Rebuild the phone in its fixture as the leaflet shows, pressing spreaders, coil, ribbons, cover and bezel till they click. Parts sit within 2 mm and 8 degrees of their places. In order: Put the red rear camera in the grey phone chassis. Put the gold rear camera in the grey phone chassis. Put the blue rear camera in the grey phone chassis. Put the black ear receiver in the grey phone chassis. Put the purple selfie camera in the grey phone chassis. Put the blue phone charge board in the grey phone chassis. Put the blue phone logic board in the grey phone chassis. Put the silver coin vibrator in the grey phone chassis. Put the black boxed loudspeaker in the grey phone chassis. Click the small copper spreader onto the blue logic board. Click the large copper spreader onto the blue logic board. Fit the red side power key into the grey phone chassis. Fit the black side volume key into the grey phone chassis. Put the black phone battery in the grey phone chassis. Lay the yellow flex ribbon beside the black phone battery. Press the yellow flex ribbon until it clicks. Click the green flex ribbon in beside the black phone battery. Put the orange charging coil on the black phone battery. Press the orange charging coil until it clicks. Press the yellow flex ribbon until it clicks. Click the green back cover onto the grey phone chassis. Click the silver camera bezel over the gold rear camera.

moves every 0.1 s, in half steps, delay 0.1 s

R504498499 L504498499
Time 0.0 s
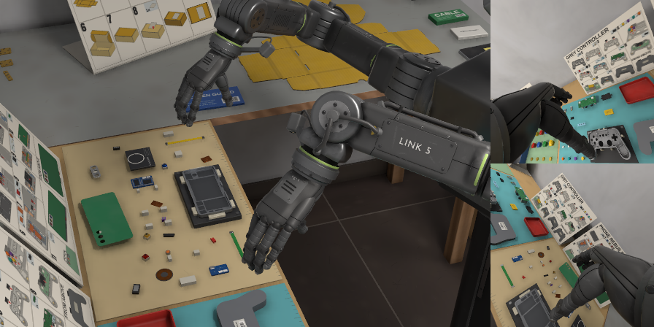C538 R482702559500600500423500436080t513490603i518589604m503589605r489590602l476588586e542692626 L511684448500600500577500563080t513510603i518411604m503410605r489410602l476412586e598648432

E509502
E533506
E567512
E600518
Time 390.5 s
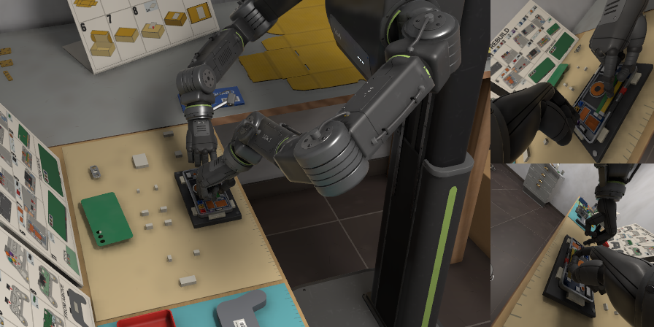C538 R480763590502599486513486402000t528566580i524593602m505534554r492532550l482532546e505716685 L483757559500600500600500495000t518463567i515461604m505463563r491467556l481468550e534681495

R502500494500496500500i500499500
hold
hold
hold
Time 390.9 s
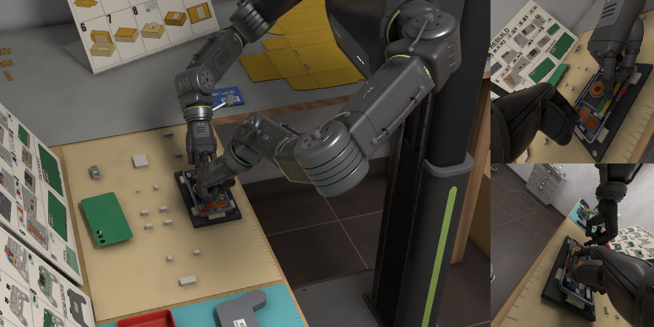C538 R480763589502599486515485402000t528566580i524592602m505534554r492532550l482532546e505717684 L483757559500600500600500495000t518463567i515461604m505463563r491467556l481468550e534681495

R502500501
R502502501
R500502500501496503500
hold
R499500497500494500500
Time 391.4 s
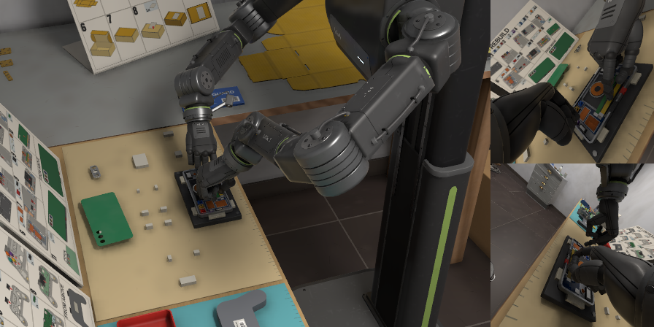C538 R479763589502599486517486402000t528566580i524593601m505534554r492532550l482532546e505716683 L483757559500600500600500495000t518463567i515461604m505463563r491467556l481468550e534681495

R499500497500494500500
R499500496
R501500496i500499501
R504500495
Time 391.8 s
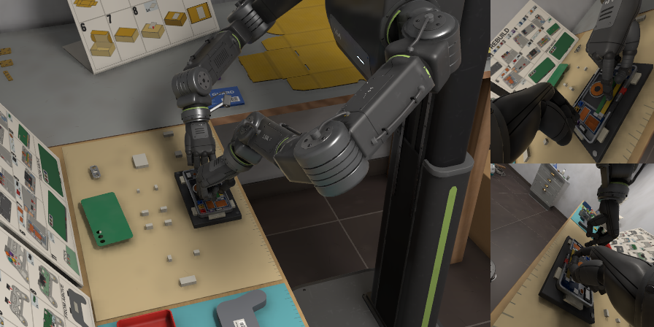C538 R479763589502599486519485403000t528566580i524592602m505534554r492532550l482532546e504716682 L483757559500600500600500495000t518463567i515461604m505463563r491467556l481468550e534681495

hold
hold
R503502497i500501500
hold
hold
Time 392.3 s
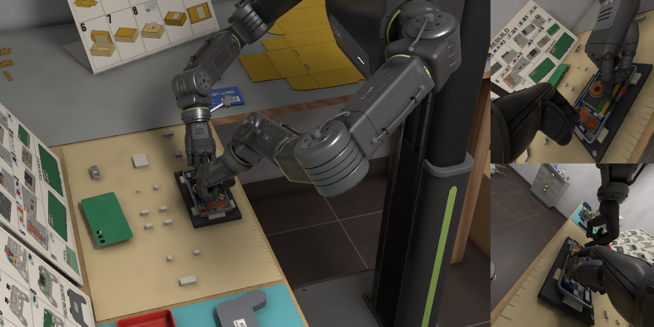C538 R479763588502599485519485403000t528566580i524592603m505534554r492532550l482532546e504717682 L483757559500600499600500495000t518463567i515461604m505463563r491467556l481468550e534681495

Ri500502499
hold
hold
R504500501502498501500
R503500503
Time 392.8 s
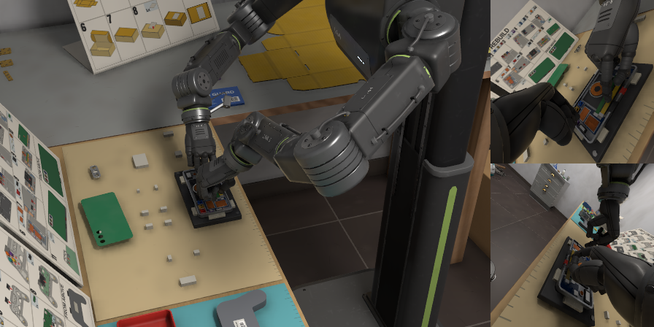C538 R479763588503599486519485403000t528566580i524593602m505534554r492532550l482532546e504717682 L483757559500600500600500495000t518463567i515461604m505463563r491467556l481468550e534681495

R503500503500496500500
hold
R503500499
R504500495i501499500
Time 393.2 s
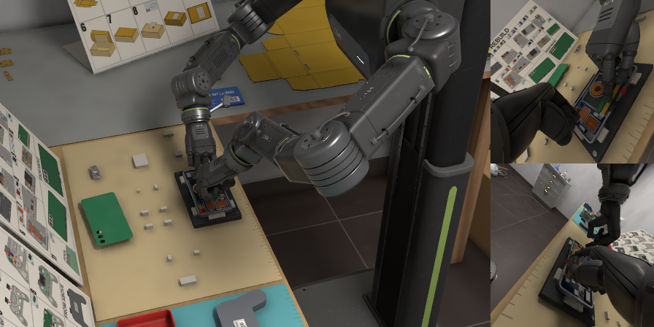C538 R479763589503599485521485403000t528566580i524594602m505534554r492532550l482532546e504717682 L483757559500600500600500495000t518463567i515461604m505463563r491467556l481468550e534681495

R504498493
R504498493i501498500
hold
hold
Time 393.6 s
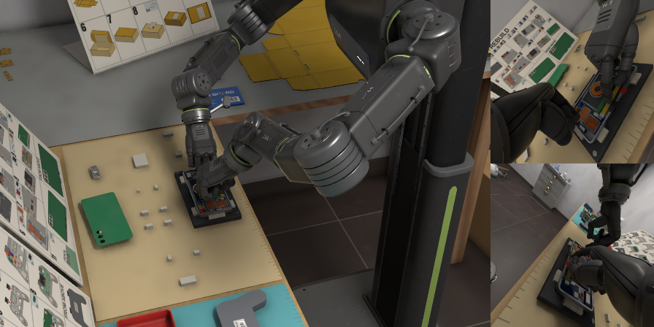C538 R480763588503599485521485403000t528566580i524592602m505534554r492532550l482532546e504717681 L483757559500600500600500495000t518463567i515461604m505463563r491467556l481468550e534681495

hold
R502500501
hold
hold
hold
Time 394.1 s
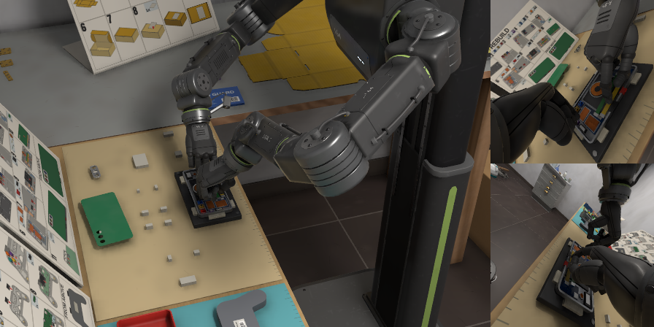C538 R480763587503599485521485403000t528566580i525592602m505534554r492532550l482532546e504717681 L483757559500600500600500495000t518463567i515461604m505463563r491467556l481468550e534681495

Ri500500501
R502502501
Ri499500501
hold
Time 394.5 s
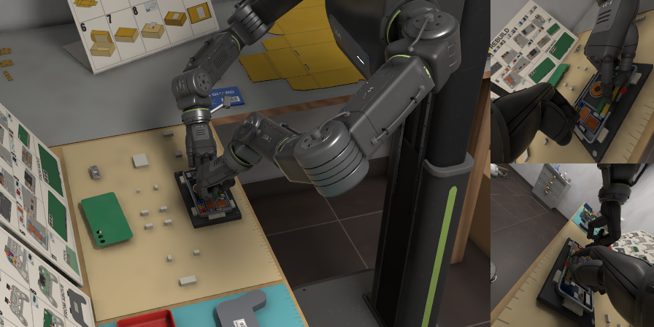C538 R480763588503599485521485403000t528566580i524592602m505534554r492532550l482532546e504717681 L483757559500600500600500495000t518463567i515461604m505463563r491467556l481468550e534681495

R502500501502500501500
Ri500498500
hold
Ri500499500
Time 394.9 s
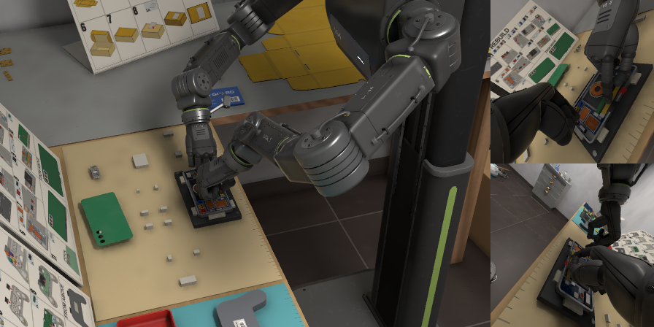C538 R480763588503599486521485403000t528566580i524592602m505534554r492532550l482532546e504717681 L483757559500600500600500495000t518463567i515461604m505463563r491467556l481468550e534681495

hold
hold
hold
hold
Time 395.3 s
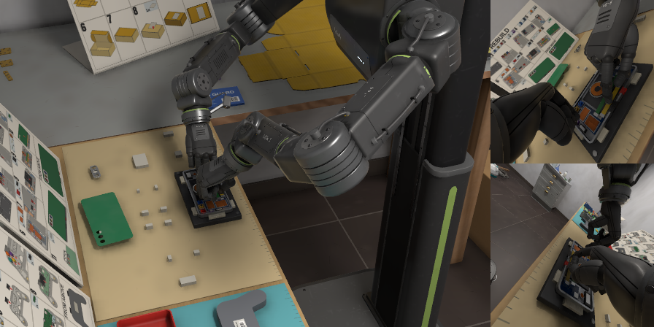C538 R480763588503599486521485403000t528566580i524593602m505534554r492532550l482532546e504717681 L483757559500600500600500495000t518463567i515461604m505463563r491467556l481468550e534681495

hold
hold
hold
hold
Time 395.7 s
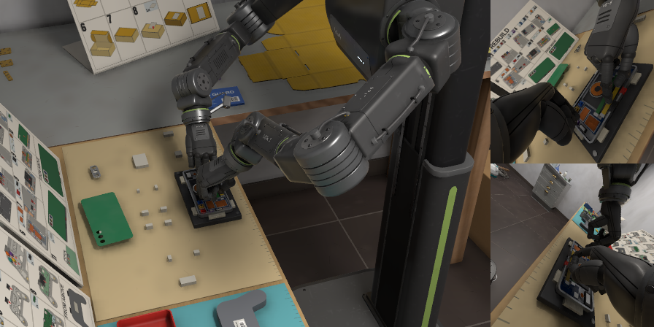C538 R480763588503599486521486403000t528566580i524593602m505534554r492532550l482532546e504717681 L483757559500600500600500495000t518463567i515461604m505463563r491467556l481468550e534681495

hold
hold
hold
hold
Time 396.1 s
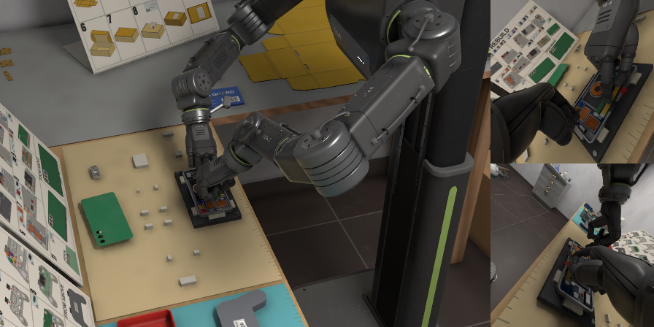C538 R480763588503599486521486403000t528566580i524593602m505534554r492532550l482532546e504717681 L483757559500600500600500495000t518463567i515461604m505463563r491467556l481468550e534681495

hold
hold
R499492504 L508500509
R493486510 L514502517
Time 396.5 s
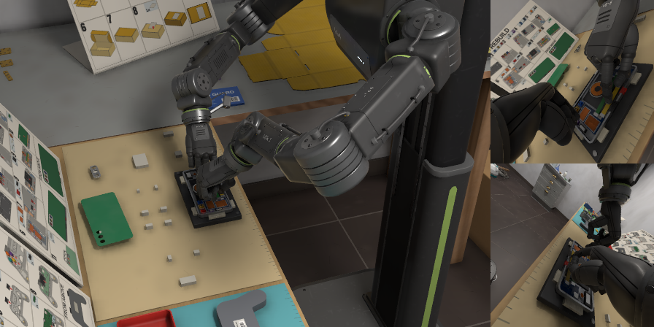C538 R480763588503599486521486403000t528566580i524593602m505534554r492532550l482532546e504717681 L483757559500600500600500495000t518463567i515461604m505463563r491467556l481468550e534681495

R478486529 L517504526
R466490548 L518504529
R456496562i500501500 L518504531
R454500567 L518506531
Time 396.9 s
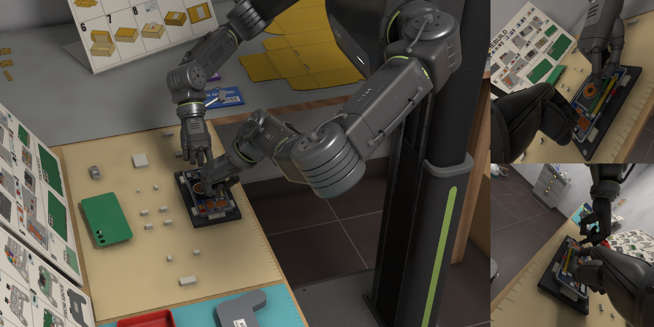C538 R475761594503599486521486403000t528566580i524592602m505534554r492532550l482532546e503714685 L486758564500600499600500495000t518463567i515461604m505463563r491467556l481468550e533684497

R459504558 L515510526
R470508543 L511514518
R482510524 L507514511
R493510510 L505514504
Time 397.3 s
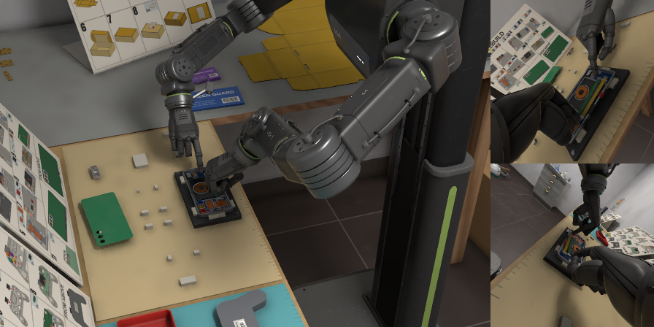C538 R469763602503599486521486403000t528566580i524593602m505534554r492532550l482532546e503712688 L488760567500600499600500495000t518463567i515461604m505463563r491467556l481468550e531687499

R499508502 L502510501
Ri500499500 L503508499
R502502501 Li500498501
R501502503
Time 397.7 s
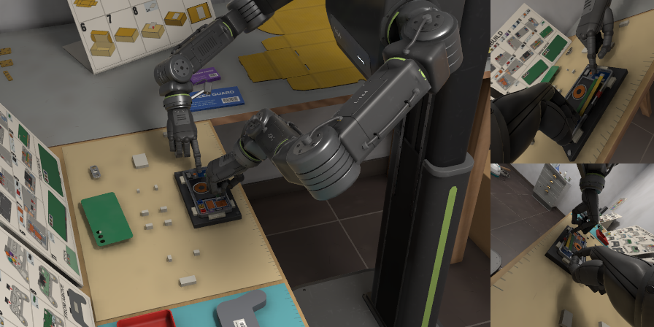C538 R468763602503599486521485403000t528566580i524594602m505534554r492532550l482532546e504712688 L488761568500600500600500495000t518463567i515461604m505463563r491467556l481468550e531687500

R501502504
Li499497501
Ri500497501
Ri500496501 Li499496501
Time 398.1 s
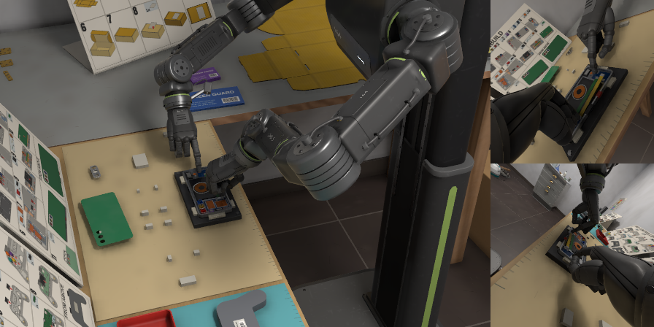C538 R468764603503599486521485403000t528566580i524595601m505534554r492532550l482532546e504712688 L488761568499600500600500495000t518463567i515461604m505463563r491467556l481468550e532687499

hold
Ri500496501
hold
hold
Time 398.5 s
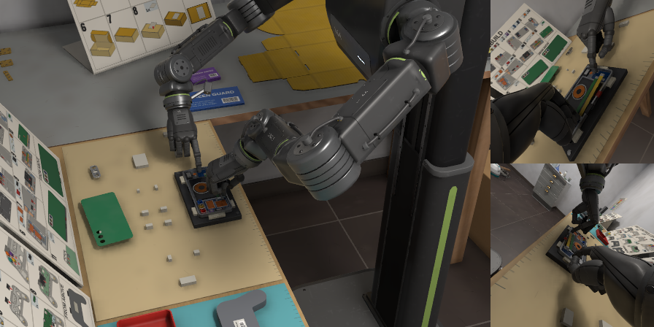C538 R468764603503599486521485403000t528566580i524594601m505534554r492532550l482532546e504712688 L488761568500600500600500495000t518463567i515462604m505463563r491467556l481468550e532687500

Ri500496502
Ri500496502 L501506496
L502506494500498500500i499495502
Ri500495502
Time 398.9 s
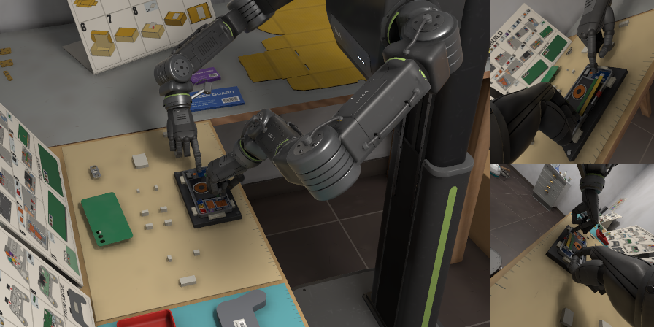C538 R468763603503599486521485403000t528566580i524593601m505534554r492532550l482532546e504712688 L488761568500600500600500495000t518463567i515462604m505463563r491467556l481468550e532687499

L504506495
Li499494502
Ri499495502 Li499495502
Ri499494502
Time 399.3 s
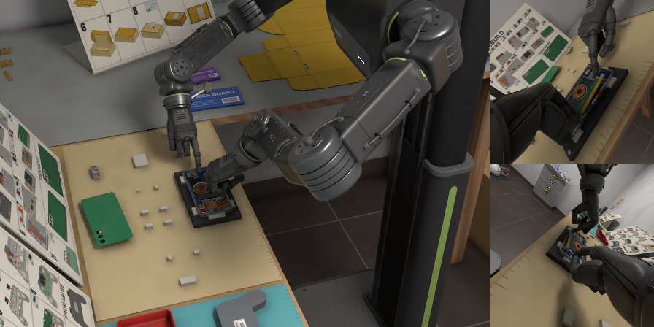C538 R468763603503599486521485403000t528566580i524593602m505534554r492532550l482532546e504712688 L488761567499600500600501496000t518463567i515461604m505463563r491467556l481468550e532687499

hold
Li499494502
hold
hold
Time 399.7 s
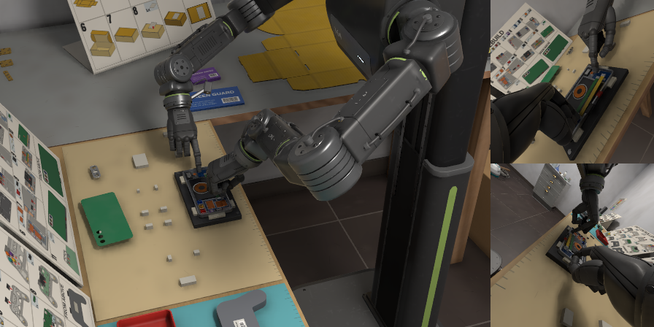C538 R468763603503599486521485403000t528566580i524592602m505534554r492532550l482532546e504712688 L488761567499600500600501496000t518463567i515461604m505463563r491467556l481468550e532687499

hold
hold
hold
hold
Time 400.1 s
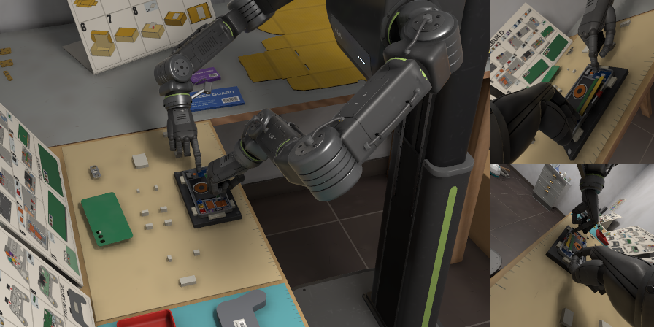C538 R468763603503599486521485403000t528566580i524592602m505534554r492532550l482532546e504712688 L488761567499600500600501496000t518463567i515460604m505463563r491467556l481468550e532687499

Ri500495502
hold
hold
L501506496
